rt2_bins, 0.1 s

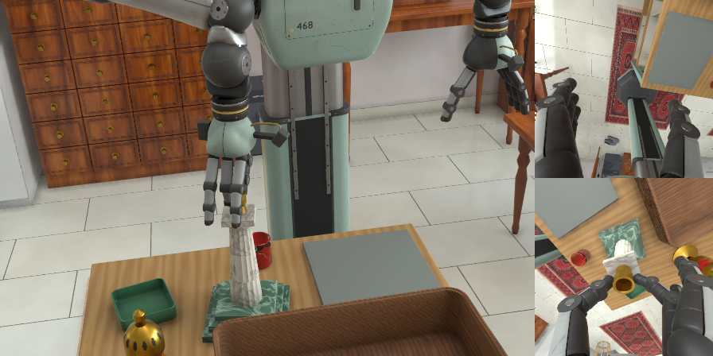R 542 -295 260, 0 -1 -100, 87 -49 1, 26, tips 0 -23 144, 23 77 145, 0 21 146, -23 78 145. L 438 209 299, 0 0 -100, 0 -100 0, 126, tips 0 76 145, 23 -74 147, 0 -74 147, -23 -74 147. Base. Camera 1589 -451 849, -87 17 -47, 23 97 -6

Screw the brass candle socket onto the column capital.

0 128 128 128 128 128 128 201 128 127 128 128 128 128 128 129 128 128 128 128 128 128 128 128 128 128 0 128 128 128 128 128 128 128 128 128 128 128 128 128 128 128
